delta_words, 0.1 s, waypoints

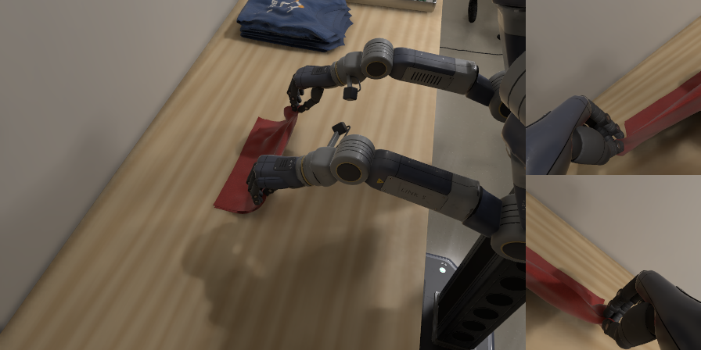R 68 688 818, -29 95 10, -91 -31 28, 0, tips 15 35 124, 20 49 125, 4 48 125, -13 47 122, -28 49 109. L -17 688 548, -29 95 9, 91 30 -29, 0, tips 15 -40 125, 22 -53 126, 4 -51 125, -13 -47 122, -28 -49 109. Base. Camera 778, -2 76 65, 100 3 0

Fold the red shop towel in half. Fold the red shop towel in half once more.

R right 32 down 27 near 9 tipleft 1t501509497i500495498m500497498r500500500l500500500 L right 32 down 26 near 10 tipright 1 open 1t501486496i498510496m500503499r500499500l500500500 B500500500
